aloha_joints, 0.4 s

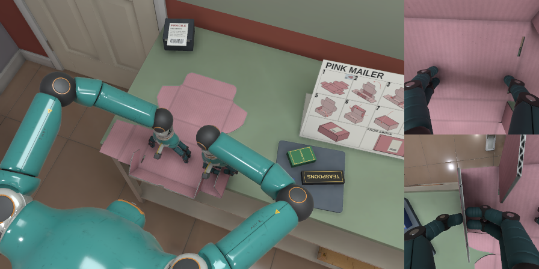R joints 85 55 -73 109 78 -93 -16, 440 -180 42, -1 -18 -98, 2 98 -18, 3, tips 0 -22 127, 12 -1 128, -12 -1 128. L joints 115 33 -110 93 101 -56 -14, 459 18 17, 1 0 -100, 3 100 0, 120, tips 0 69 145, 12 -68 147, -12 -68 147. Torso joints 448. Base. Camera 10 -303 1232, 41 17 -90, 35 -94 -2
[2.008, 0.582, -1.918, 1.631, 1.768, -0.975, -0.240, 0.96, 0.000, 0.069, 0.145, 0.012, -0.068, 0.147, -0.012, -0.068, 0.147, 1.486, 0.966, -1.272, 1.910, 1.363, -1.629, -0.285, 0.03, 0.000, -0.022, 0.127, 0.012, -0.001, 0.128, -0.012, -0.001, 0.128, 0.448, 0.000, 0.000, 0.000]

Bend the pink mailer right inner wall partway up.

[1.999, 0.558, -1.930, 1.614, 1.760, -0.977, -0.232, 0.83, 0.000, 0.062, 0.148, 0.012, -0.064, 0.148, -0.012, -0.068, 0.146, 1.484, 0.969, -1.270, 1.906, 1.364, -1.625, -0.292, 0.44, 0.000, -0.046, 0.136, 0.012, 0.029, 0.131, -0.012, 0.029, 0.131, 0.447, 0.000, 0.000, 0.000]
